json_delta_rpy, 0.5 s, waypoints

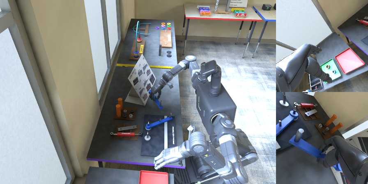R 370 -325 101, 0 0 -100, 97 24 0, 22, tips 14 26 125, 24 63 126, 6 63 126, -10 43 56, -22 42 51. L 450 459 372, 0 0 -100, -98 21 0, 96, tips 15 12 123, 21 -106 124, 4 -106 125, -13 -107 122, -28 -104 102. Base. Camera 664 1043 1313, -8 -77 -63, -99 10 0

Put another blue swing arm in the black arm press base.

{"right": {"position": {"x": 37.6, "y": 205.9, "z": 25.2}, "rotation": {"roll": 0.3, "pitch": 0.0, "yaw": 17.2}, "grip": 0.07, "thumb": {"thumb_x": 3.5, "thumb_y": 31.7, "thumb_z": -11.7}, "index": {"index_x": -2.2, "index_y": -15.7, "index_z": -5.3}, "middle": {"middle_x": -1.2, "middle_y": -14.9, "middle_z": -7.2}, "ring": {"ring_x": -0.1, "ring_y": 0.3, "ring_z": -0.2}, "little": {"little_x": 0.7, "little_y": -0.8, "little_z": 0.8}}, "left": {"position": {"x": 1.0, "y": 0.8, "z": -0.9}, "rotation": {"roll": -0.1, "pitch": 0.1, "yaw": 0.0}}, "base": {"forward": 0.1, "left": 0.0, "turn_left": 0.0}}
